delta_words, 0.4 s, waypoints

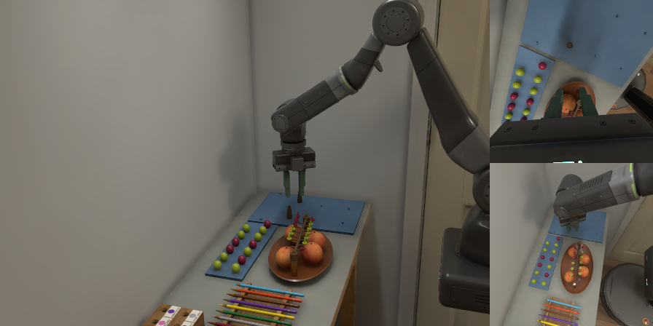R 112 574 1338, 1 100 -1, 99 -1 16, 28. Camera 703, -2 34 94, 100 5 0

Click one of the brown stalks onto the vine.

R left 8 down 22 away 60 tipaway 1 cw 24
